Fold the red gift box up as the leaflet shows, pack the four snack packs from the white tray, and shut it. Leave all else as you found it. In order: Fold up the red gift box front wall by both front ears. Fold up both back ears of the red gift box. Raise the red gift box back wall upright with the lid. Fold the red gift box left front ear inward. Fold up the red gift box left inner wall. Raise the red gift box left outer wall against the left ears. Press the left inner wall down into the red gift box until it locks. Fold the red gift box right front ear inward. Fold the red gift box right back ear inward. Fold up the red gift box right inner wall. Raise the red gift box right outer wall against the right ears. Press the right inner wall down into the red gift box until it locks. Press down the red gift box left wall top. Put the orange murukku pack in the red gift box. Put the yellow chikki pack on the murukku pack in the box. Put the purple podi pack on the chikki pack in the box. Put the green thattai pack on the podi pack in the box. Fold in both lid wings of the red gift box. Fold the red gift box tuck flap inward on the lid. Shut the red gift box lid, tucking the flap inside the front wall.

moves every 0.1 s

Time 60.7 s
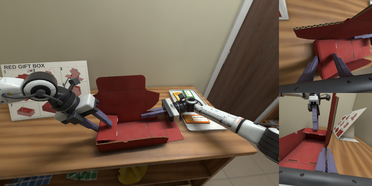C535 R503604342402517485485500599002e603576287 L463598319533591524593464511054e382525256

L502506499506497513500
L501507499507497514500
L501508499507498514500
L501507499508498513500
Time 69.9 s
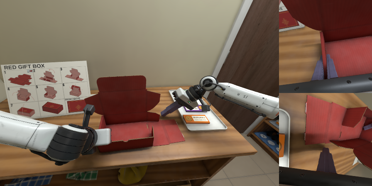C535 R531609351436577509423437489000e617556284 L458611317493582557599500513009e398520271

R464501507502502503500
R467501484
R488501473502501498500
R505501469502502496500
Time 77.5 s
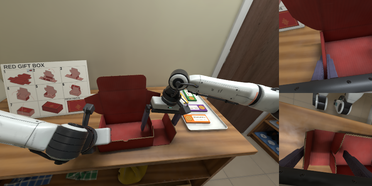C535 R521610325480598497403480487128e603547296 L458611317493582557599500513009e398519271

hold
R498503500501501499500
R495506500501502497500
R491505499
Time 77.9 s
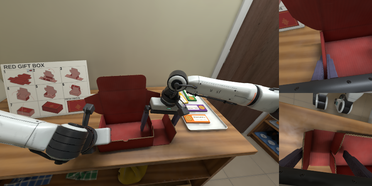C535 R520610325481598498403481488128e601548297 L458611317493582557599500513009e398519271

R489501499
R491496499500500503500
R495489500500500505500
R495483500499500506500
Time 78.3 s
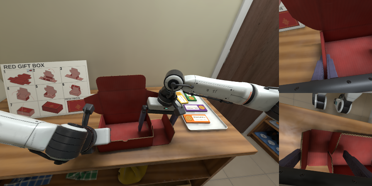C535 R518609325481598498402481489128e600547298 L458611317492582557599500513009e398519270

R493481499499500506500
R491479499500500506500
R491481499499500506500
R501492500
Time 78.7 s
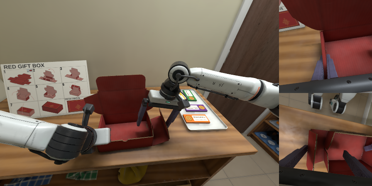C535 R516601325475597497404474489128e601545297 L458611317492582557599500513009e398519271

R512505501500500502500
R514521502501500498500
R510530502501500494500e499506500
R504522501500500495500e495501503
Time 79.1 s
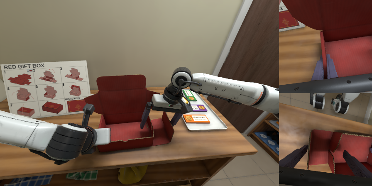C535 R520607325476597498404476489128e603548295 L458611317493582557599500513009e398519271

R499509500e497499502
R491502499e493503504
R483501498500500501500e490501506
R486497499499500505500e500503500
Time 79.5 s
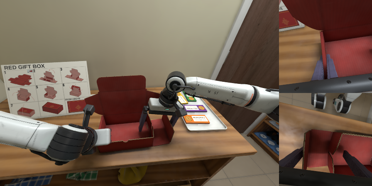C535 R517611325480598498403480489128e600548297 L458611317493582557599500513009e398520271

R494491500499500511500e514506491
R495484499498500516500e523504485
R495478499498500519500
R493474499498500519500
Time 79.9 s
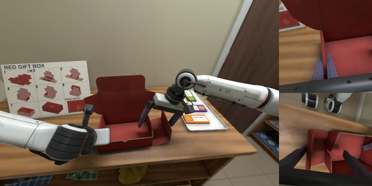C535 R516606325465593496407464489128e608549292 L458611317492582557599501513009e398520271

R491473499498500517492
R490475499499500515500
R490479499499500514480
R490485499499500510500
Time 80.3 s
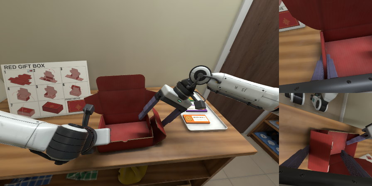C535 R513594324442581494419442490108e614551287 L458611317492582557599500513009e398520271

R490492500499500506492
R489495499499500505500
R489497499500500504483
R488499499
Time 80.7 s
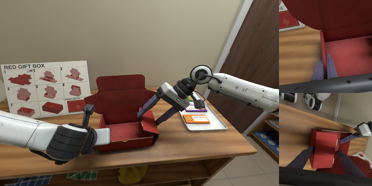C535 R509592324436577493424436491084e613552288 L458611317493582557599500513009e398520271

R489501499500500500474
R497505500
R501505500500500500490
R503508500500500499500
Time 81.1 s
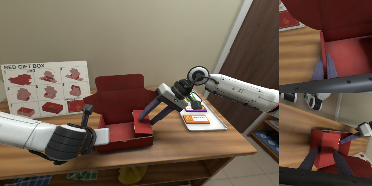C535 R508593324437578493423437491054e612552289 L458611317493582557599500513009e397520270

R504508500500500499500
R503505500499500499500
hold
R500501500
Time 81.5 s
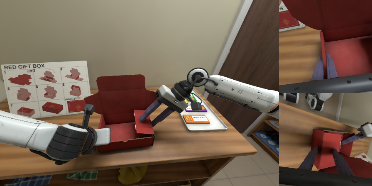C535 R509595324439579493422438491054e612553288 L458611317492582557599500513009e398520271

hold
hold
hold
R499502500503502496500
R498503500506504492500
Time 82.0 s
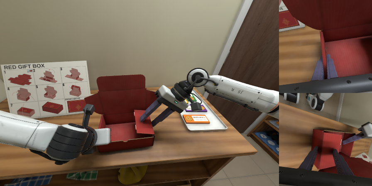C535 R509595324439579493421439491054e612552289 L458611317492582557599500513009e398520271

R497504500507504491500
R498504500507503491500
R498504500506503491500
R498504499506503492500
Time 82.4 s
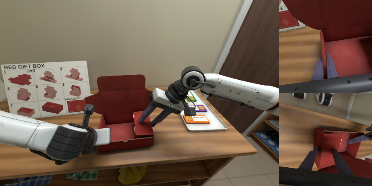C535 R508597324453588507412453490054e609549292 L458611317493582557599500513009e398520271

R498504499506502493500
R498504499506502493500
R498505498507502491500
R498507498508503489500
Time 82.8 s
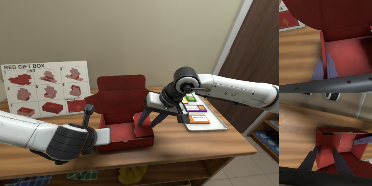C535 R508598323464592518407466489054e604546295 L458611317493582557599500513009e398520271

R498507499509503488500e478489514
R498508499510502488500e475490514
R498508498511501489500e475492512
R499508498511501490500
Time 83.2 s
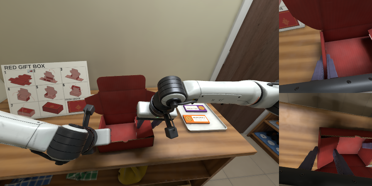C535 R507601323482592534402485488054e594542301 L458612317493582557599500513009e398520271

R499508498511501492500
R499508499512501494490
R502512499513501496490
R504516499512500497480
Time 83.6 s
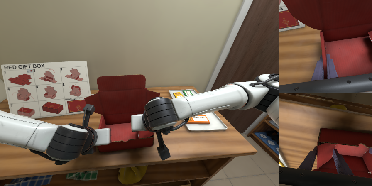C535 R508604323492585552401498489054e586541304 L458611317493582557599500513009e398520271

R504516499
R501515499501499500500
R501516499500500500500
R501513500500500500465
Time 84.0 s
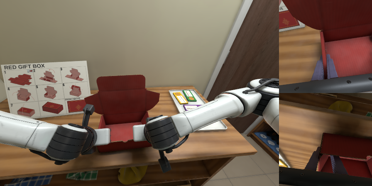C535 R509609322493582558401500488035e586545304 L458611317492582557599500513009e398520271

R502508500
R498505500499500501500
R496504500
R498504500
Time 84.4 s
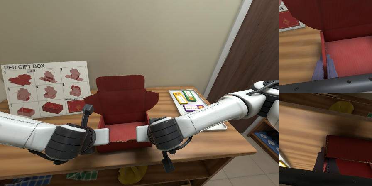C535 R512611323493581558401500488008e588545303 L457611317492582557599500513009e397520270

R499504500
R500503500
R500503500
hold
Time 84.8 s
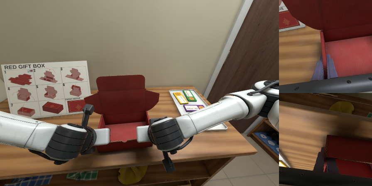C535 R512611323493581558401500488008e589545303 L458611317492582557599500513009e398520270

R500503500
hold
hold
R500503500499500500509
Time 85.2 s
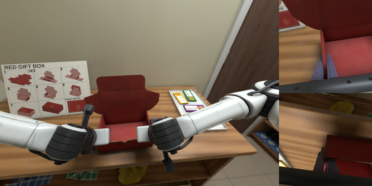C535 R512611323493581558401500488008e589545303 L458611317492582557599500513009e398520271

R501502500
R501503500
R501504501500500500509
R500505500
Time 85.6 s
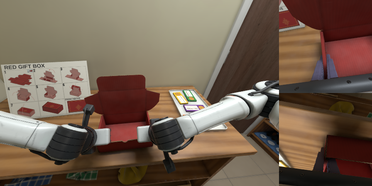C535 R513611323493581558401500488009e589545303 L458611317493582557599500513009e398520271

hold
R500505500
hold
hold
hold
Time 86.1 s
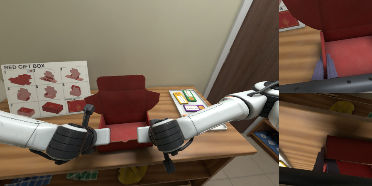C535 R513611323493581558401500488009e589545303 L458611317492582557599500513009e398520271

hold
R500501500
R500498500
R500496500
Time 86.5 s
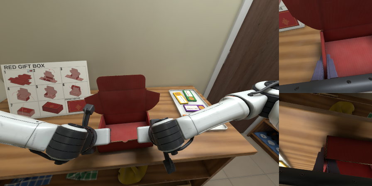C535 R513611323493581558401500488009e589545303 L458611317493582557599500512009e398520270

R499495500
R499498500
R498501501
R498503501
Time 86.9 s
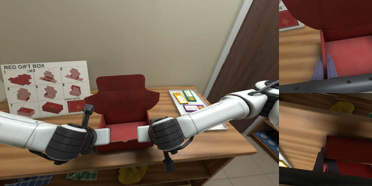C535 R513611323494582557401501488009e589545303 L458611317493582557599500513009e397520270

R499503500
R499504500
R499504500
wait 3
R498501500
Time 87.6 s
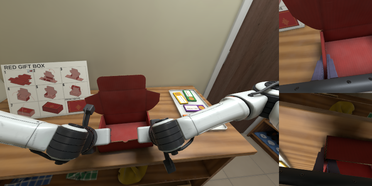C535 R513612323493581558401500488009e589545303 L458611317493582557599500513009e398520271

R498498500
R499496500
R499495500
R499498500
